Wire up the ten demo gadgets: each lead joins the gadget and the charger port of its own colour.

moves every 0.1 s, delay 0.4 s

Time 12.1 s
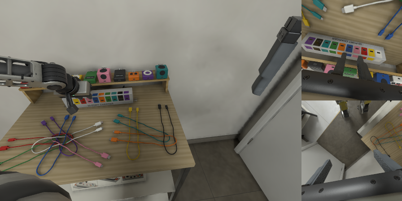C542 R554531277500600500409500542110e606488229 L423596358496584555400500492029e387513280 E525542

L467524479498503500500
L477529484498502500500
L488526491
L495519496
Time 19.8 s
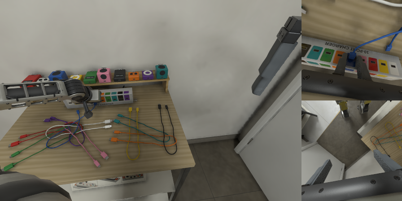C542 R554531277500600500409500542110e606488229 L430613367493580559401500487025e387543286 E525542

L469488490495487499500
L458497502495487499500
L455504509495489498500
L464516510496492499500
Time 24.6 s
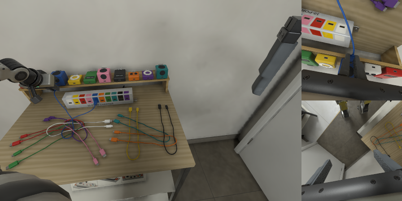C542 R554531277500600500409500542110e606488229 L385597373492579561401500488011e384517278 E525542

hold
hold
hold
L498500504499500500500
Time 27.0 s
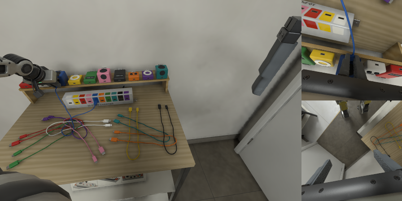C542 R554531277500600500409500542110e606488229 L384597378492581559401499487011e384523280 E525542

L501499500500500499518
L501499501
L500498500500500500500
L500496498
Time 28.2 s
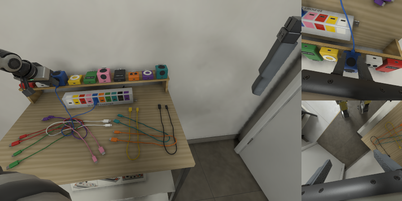C542 R554531277500600500409500542110e606488229 L385589371501581559400500503029e383515273 E525542

L520502478498536501500
L525505474498538501500
L529506472499538501500
L534508469499538501500
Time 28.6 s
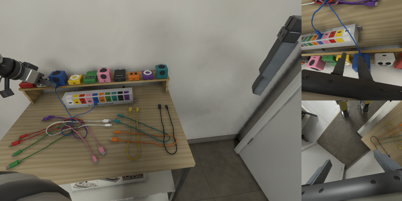C542 R554531277500600500409500542110e606488229 L390588364527582551412500547029e380519268 E525542

L537509467499538502500
L539509466500538502500
L540509465500538502500
L540510465500537501500
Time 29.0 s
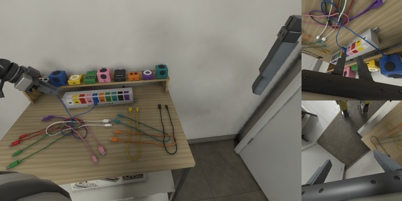C542 R554531277500600500409500542110e606488229 L402590352548583527451500587029e380522268 E525542

L540510464500537501500
L541511462500537502500
L542511461500537502500
L542513461500537502500
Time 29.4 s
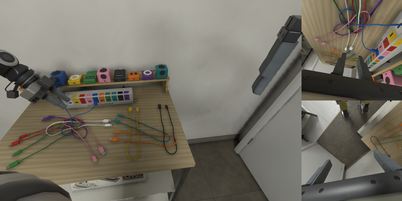C542 R554531277500600500409500542110e606488229 L420594337553585498505499600029e380524271 E525542

L540517463500535501500
L534522469501527500500
L527525477501517500500
L517524486500508500500
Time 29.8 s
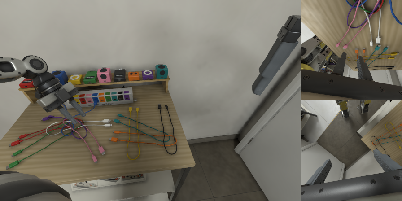C542 R554531277500600500409500542110e606488229 L438599320541586471558500582029e382528277 E525542

L508519494
L502511498
L500504500
hold
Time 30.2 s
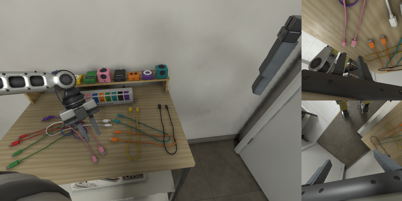C542 R554531277500600500409500542110e606488229 L450609310531587461579500562029e386534284 E525542

hold
L501507499
L502515498500499500500
L502523498
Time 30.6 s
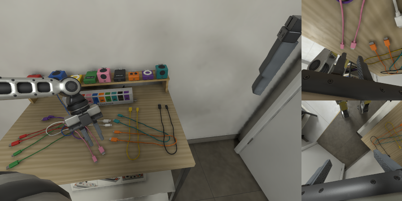C542 R554531277500600500409500542110e606488229 L450612309531586461579500562029e386535285 E525542

L501527499
L501522500
L501513500
L500506500
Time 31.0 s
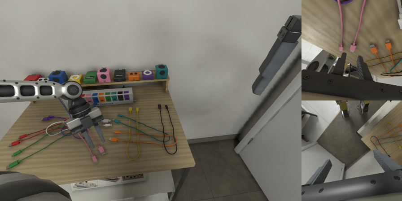C542 R554531277500600500409500542110e606488229 L451618309532586461578500563029e387537286 E525542

hold
hold
L500500500500499501471
hold
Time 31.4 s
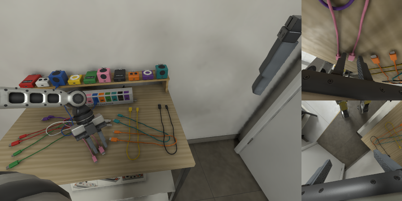C542 R554531277500600500409500542110e606488229 L451625309532586461578500563029e388540288 E525542

L500499500500500500500
hold
L500500500
hold
hold
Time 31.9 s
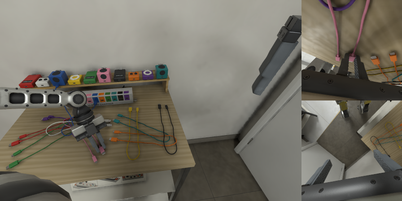C542 R554531277500600500409500542110e606488229 L451625309531587461578500563015e388540288 E525542

L501486501
L502472503500498500500
L506465510500488500500
L511467516500476500500
L514475520500468500500
L514485523500464500500
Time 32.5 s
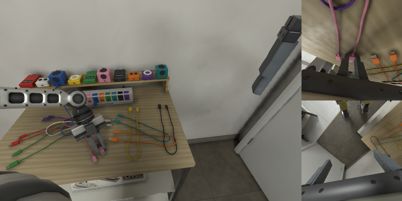C542 R554531277500600500409500542110e606488229 L451621309532587461577500563015e387538286 E525542

L514492525500463499500
L512497526500462499500
L508499526500462500500
L502499524500462500500
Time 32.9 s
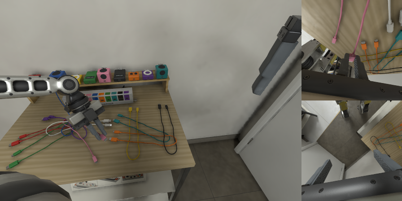C542 R554531277500600500409500542110e606488229 L456609316543587476549500587015e385533282 E525542

L496499523500462500500
L491499523500462500500
L485499522500462500500
L479499521500461500500
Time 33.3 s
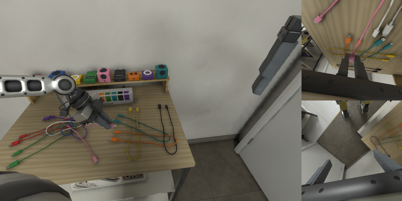C542 R554531277500600500409500542110e606488229 L460607327550587503495500600015e384531280 E525542

L473499520500461500500
L467499519500461500500
L462500519500461500500
L459502520500462500500
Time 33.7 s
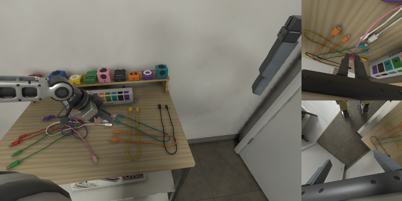C542 R554531277500600500409500542110e606488229 L455607337540587529442500582015e383528278 E525542

L459505522500462500500
L462509523500463500500
L469514525500472500500
L476518526500483500500
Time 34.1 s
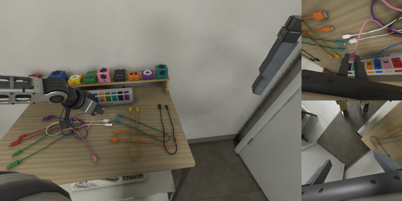C542 R554531277500600500409500542110e606488229 L440607345518587546407500537015e382527277 E525542

L485517521500492500500
L493513515
L498507508
hold
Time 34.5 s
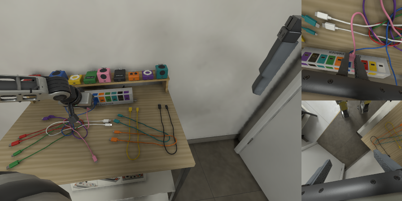C542 R554531277500600500409500542110e606488229 L425611356496587550400500492015e384532282 E525542

hold
hold
hold
L498499504
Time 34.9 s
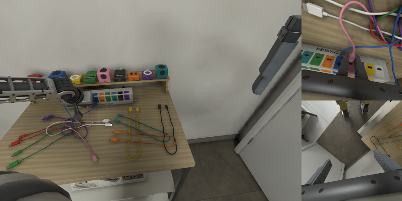C542 R554531277500600500409500542110e606488229 L423616361494587549401500487015e386535284 E525542

L497498508
L497499509
L499500507
L500500507
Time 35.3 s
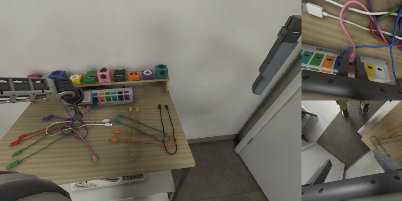C542 R554531277500600500409500542110e606488229 L422616361494587549401500487015e386535284 E525542

L499499507
L499499510
L499499513
L499499514
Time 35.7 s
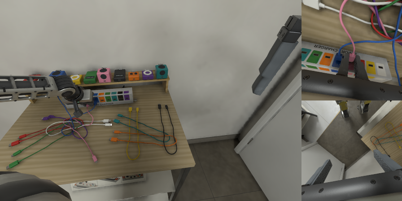C542 R554531277500600500409500542110e606488229 L421616365494587549401500487015e387537285 E525542

L499499512
hold
hold
hold
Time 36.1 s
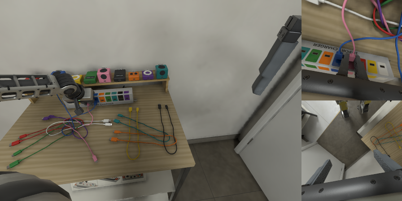C542 R554531277500600500409500542110e606488229 L421616367493588548401500487015e387538287 E525542

L499499506
L500499501
L501499499
L501499499
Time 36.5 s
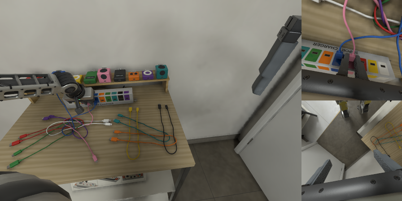C542 R554531277500600500409500542110e606488230 L421616367493588547401499487015e388538288 E525542

L501499499
hold
hold
L501499500500500500510
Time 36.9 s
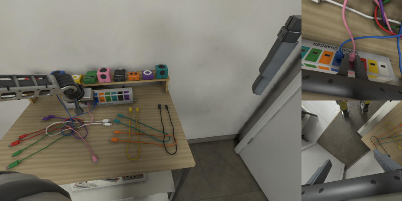C542 R554531277500600500409500542110e606488229 L421616366493587549401500487015e387537286 E525542

hold
L500498500
L499496498
L500487493
L502477488500502500500
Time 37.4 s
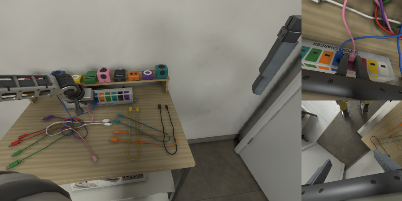C542 R554531277500600500409500542110e606488229 L421616367493587549401500487025e387537286 E525542

L504471485500513500500
L506469484500526500500
L508472484500534499500
L510478482500536499500
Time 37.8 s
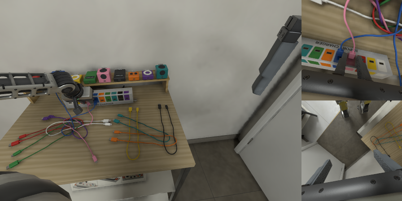C542 R554531277500600500409500542110e606488229 L422610364494587550401500488025e385534283 E525542

L516484478500537500500
L523489472500538500500
L530493465500538500500
L535497459500537500500e497499490
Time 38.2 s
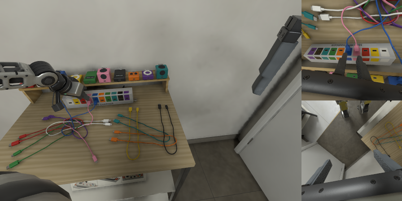C542 R554531277500600500409500542110e606488229 L425599357517587547405500533025e381523274 E525542

L538500456500536500500
L540503454500535500500
L539505452500535500500
L536506452500536500500
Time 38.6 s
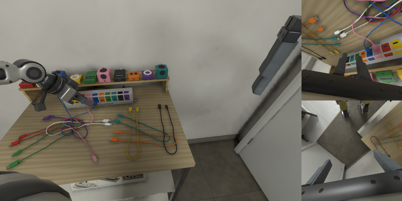C542 R554531277500600500409500542110e606488229 L437595342539587532437500577025e380520268 E525542

L528506456500536500500
L518506460499536500500
L506506466499537500500
L495507472500537500500
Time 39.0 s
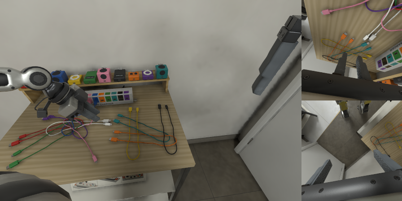C542 R554531277500600500409500542110e606488229 L454597322549587508484499599025e380521269 E525542

L484509478500537500500
L476512483500536500500
L477518488500528500500
L481524491500519500500
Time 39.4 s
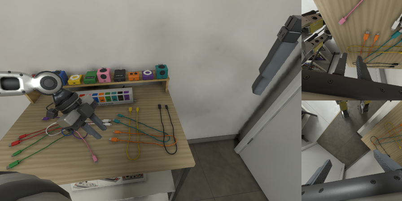C542 R554531277500600500409500542110e606488229 L457599307546587481538500592025e381525273 E525542

L488524494500510500500
L495519498
L499511500
hold
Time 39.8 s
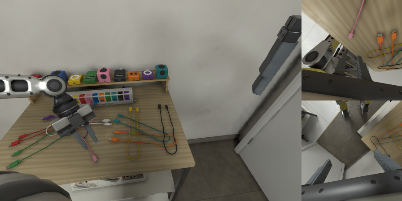C542 R554531277500600500409500542110e606488229 L448607301534587464573500569025e382527276 E525542

hold
hold
L500507500
L500515501500501500500
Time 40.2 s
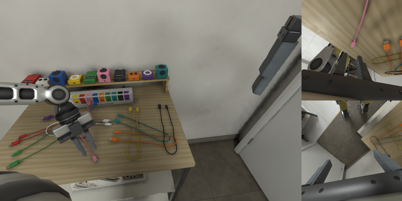C542 R554531277500600500409500542110e606488229 L447612300533587463575500567025e383529278 E525542

L500523501500502500500
L499527501500503500500
L500522500
L500513500
L500506500
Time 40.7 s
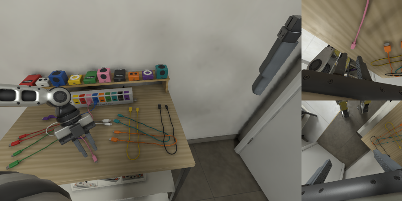C542 R554531277500600500409500542110e606488229 L447617300533587462575500566025e384531280 E525542

hold
hold
hold
L500500500500500500475
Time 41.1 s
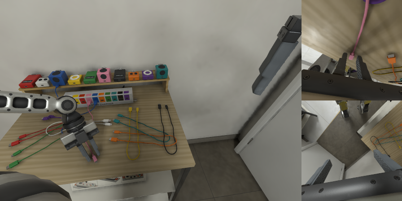C542 R554531277500600500409500542110e606488229 L447625300532586462577500564025e385535283 E525542

hold
hold
hold
hold
hold
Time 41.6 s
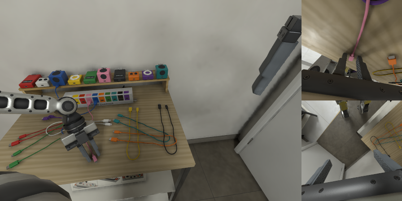C542 R554531277500600500409500542110e606488229 L447625300532587462577500564011e385535283 E525542

L501486503
L503472507500498500500
L509463520500490500500
L515461534500480500500
L519467545500471500500
L521475551500465500500
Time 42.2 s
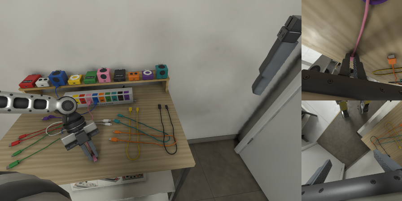C542 R554531277500600500409500542110e606488229 L447621301532587462576500565011e384533281 E525542

L523482555500463500500
L523486557500463500500
L519489555500463500500
L514490551501463500500
